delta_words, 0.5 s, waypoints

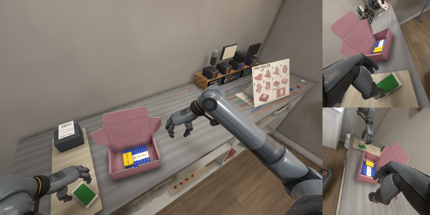R 77 474 380, 0 100 -2, -100 0 8, 39, tips 16 19 124, 26 75 125, 6 75 125, -15 75 121. L -320 578 199, 0 100 0, -52 0 -86, 57, tips 17 -10 124, 27 -84 125, 6 -84 125, -16 -84 121. Base. Camera 1476, 0 65 76, 100 0 0

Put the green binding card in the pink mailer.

R right 0 open 1t500500500i500500500m500500500r500499500 L left 2 down 67 near 1 tipaway 0 open 13t500507500i501493500m500493500r499493500 B500500500
